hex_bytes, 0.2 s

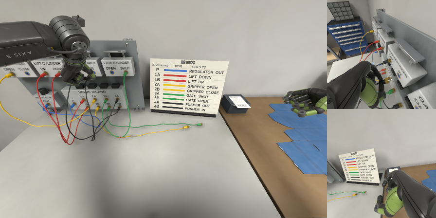R 430 257 314, -77 62 14, 17 -1 99, 15, tips 17 25 106, 17 68 107, 6 43 74, -10 40 66, -21 39 59. L -318 223 454, 12 86 51, 99 -15 2, 1, tips 15 -34 107, 19 -55 108, 7 -46 62, -10 -43 56, -22 -42 51. Base. Camera 1344, 0 65 76, 100 0 0

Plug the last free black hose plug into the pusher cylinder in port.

800800800800800800D7180080080080080080080080080080080080080080080082E7D884C800800800FFF800800800800800800800800800800800800800800800800800800
